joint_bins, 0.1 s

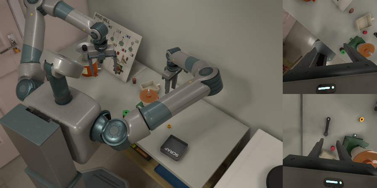R joints 111 35 -120 98 -75 71 -24, 630 -213 114, 0 0 -100, -99 17 0, 53. L joints 131 29 -107 126 -59 75 -54, 424 97 269, 0 1 -100, 63 -77 0, 111. Torso joints 645. Base. Camera -386 -627 1217, 59 36 -72, 51 -86 0

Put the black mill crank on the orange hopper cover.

125 128 127 124 128 125 126 105 128 128 128 128 128 128 128 222 128 128 128 128
